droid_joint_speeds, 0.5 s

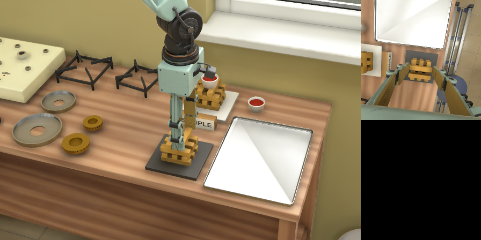R joints -50 41 110 0 29 50, 490 558 101, 0 0 -100, 0 -100 0, 83. Torso joints 157. Base. Camera 960 -603 1131, -30 73 -62, 94 35 -4

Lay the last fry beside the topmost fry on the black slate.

[0.00, 0.01, 0.00, 0.00, 0.00, 0.00, 0.46, 0.000, 0.000, 0.000, 0.000]
